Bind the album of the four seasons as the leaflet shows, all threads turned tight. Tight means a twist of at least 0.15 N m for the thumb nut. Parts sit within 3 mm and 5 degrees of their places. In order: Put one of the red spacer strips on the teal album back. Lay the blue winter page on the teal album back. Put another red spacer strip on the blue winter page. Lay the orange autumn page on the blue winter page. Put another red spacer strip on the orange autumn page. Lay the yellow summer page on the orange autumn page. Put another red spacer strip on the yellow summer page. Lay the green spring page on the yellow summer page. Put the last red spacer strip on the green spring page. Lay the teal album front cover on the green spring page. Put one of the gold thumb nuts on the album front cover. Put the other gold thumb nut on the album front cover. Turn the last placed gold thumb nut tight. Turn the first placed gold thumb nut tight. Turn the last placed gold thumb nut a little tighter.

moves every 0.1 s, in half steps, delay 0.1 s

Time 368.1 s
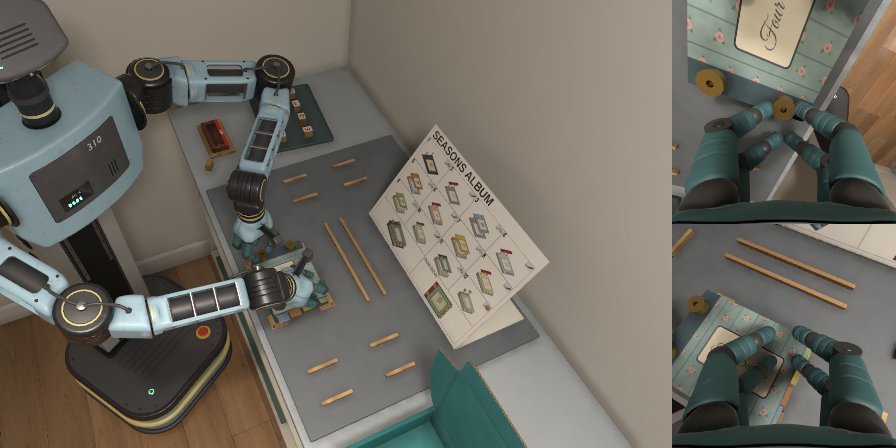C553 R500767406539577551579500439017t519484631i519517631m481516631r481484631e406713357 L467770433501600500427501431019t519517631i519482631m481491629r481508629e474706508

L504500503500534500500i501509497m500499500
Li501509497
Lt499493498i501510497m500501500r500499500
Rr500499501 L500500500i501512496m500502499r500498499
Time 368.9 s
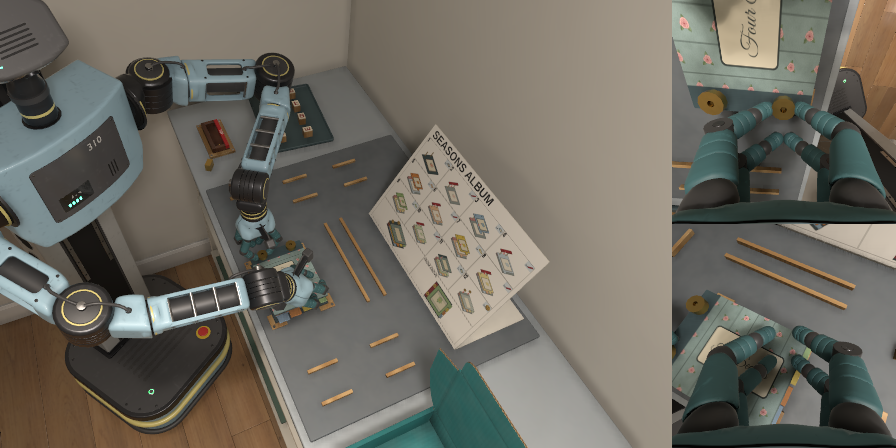C553 R500767406539577551579500439017t519484631i519517631m481516631r481484631e406713357 L468770434500600500413500451018t519517631i519482631m481492628r481507628e474705509

Rr500500501 L507500504500552500500i501512496
L509500504500558500500i501511496
L506500501500544500500i501511496r500501500
L504500501500526500500i501510497m500499501
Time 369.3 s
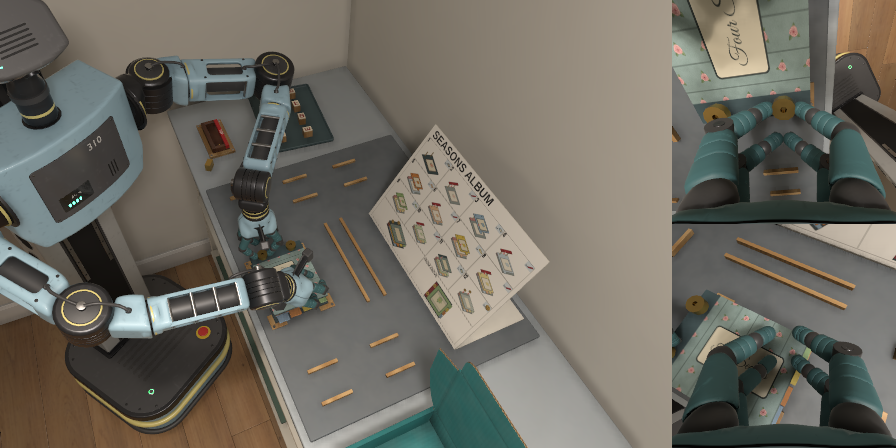C553 R500767406540577551579500439017t519484631i519517631m481516631r481484631e406713357 L469770434500600500403500475019t519517631i519482631m481492628r481507628e474705510

Li501509497
Li501509497r500501500
Lt499493498i501509497
Li501509497
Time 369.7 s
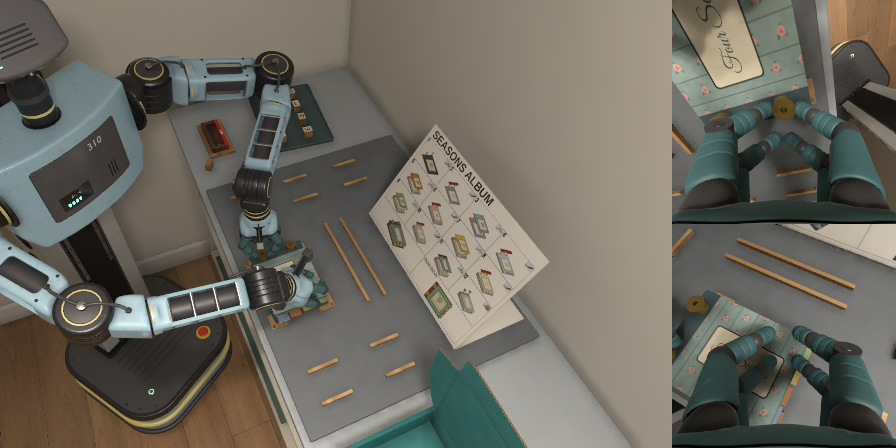C553 R500767406539577551579500439017t519484631i519517631m481516631r481484631e406713357 L470770434500600500401500485019t519517631i519482631m481491629r481508628e474705510

Rm500503502
L500500500500502500500
L502500500500518500500
L506500499500538500500
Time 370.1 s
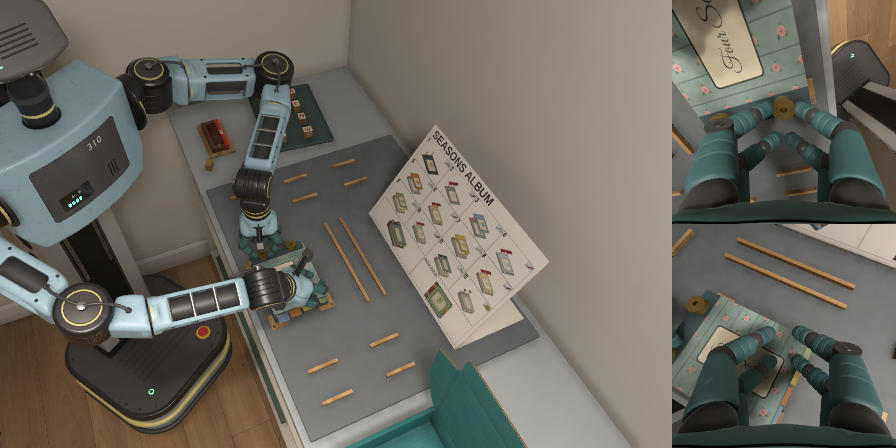C553 R500767406539577551579500439017t519484631i519517631m481516631r481484631e406713357 L470770434500600500401500486019t519517631i519482631m481490629r481508628e474705510

L508500500500554498500
L508500500500558498500
L506500499500542500500
L504500499502522500500
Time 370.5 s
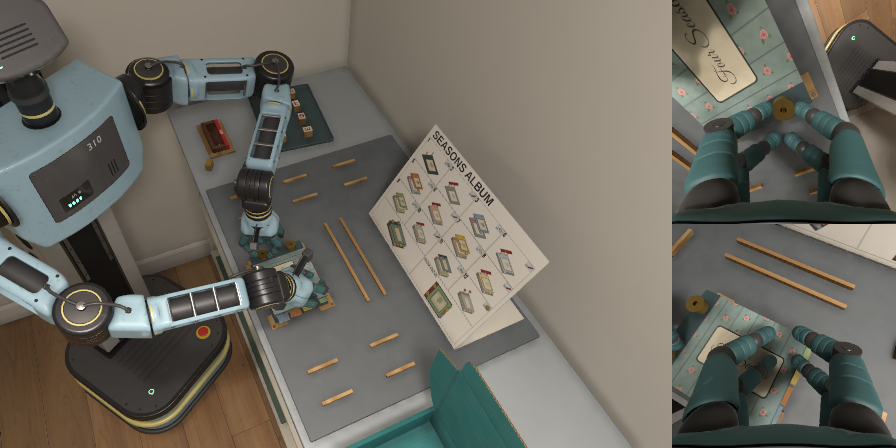C553 R500767406540577551579500439017t519484631i519517631m481516631r481484631e406713357 L471770434501600500401501512019t519517631i519482631m481490629r481508628e474704510

Rm500504501 L502500498500508500500
L500500498
Rr500501500
hold
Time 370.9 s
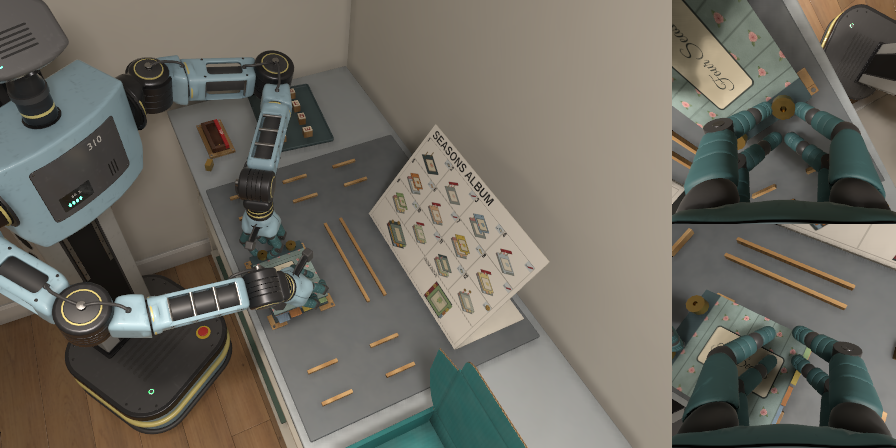C553 R500767406540577551579500439017t519484631i519517631m481516631r481484631e406713357 L471770434501600500402501522020t518517632i519481631m481490629r481508628e474704510

Rr500500501 Lt500494498i501509497m500499500r500501500
L500500498500502500500i501509497
L503500496500520500500i501509497
L507500495500540500500t500493498i501511497m500501500r500499500
Rm500502502 L507500493500554500500t500492497i501512496m500503499r500497499
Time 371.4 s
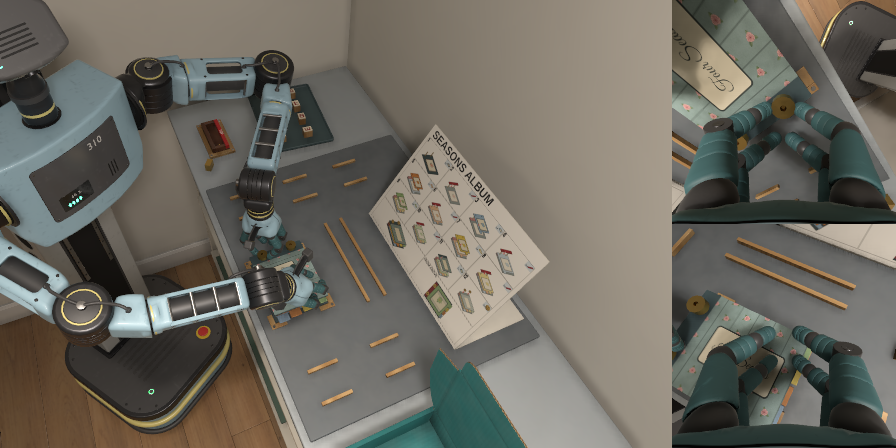C553 R500767406539577551579500439017t519484631i519517631m481517631r481485631e406713357 L472770435501600500404501528019t518517631i519482631m481490629r481509628e474704510

L507500493500556500500t500491497i501513496m500504499r500496499
Rr500499501 L504500493500540500500t500492497m500503499r500498499
Rr500499500 Li501512496m500501499
Lt500494498i501509497m500498500r500502501
